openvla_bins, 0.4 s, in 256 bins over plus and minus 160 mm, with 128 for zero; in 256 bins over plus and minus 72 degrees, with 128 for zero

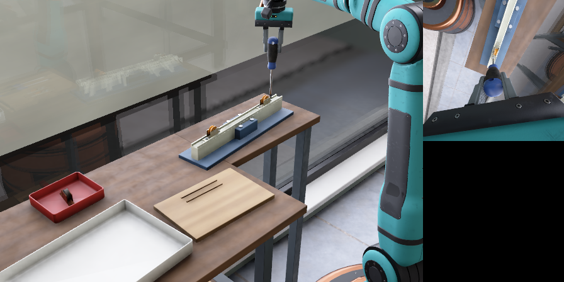R 189 -287 1648, 2 86 50, -99 -6 14, 31. Camera 817, -1 -86 -50

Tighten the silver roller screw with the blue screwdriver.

126 129 127 127 55 86 50
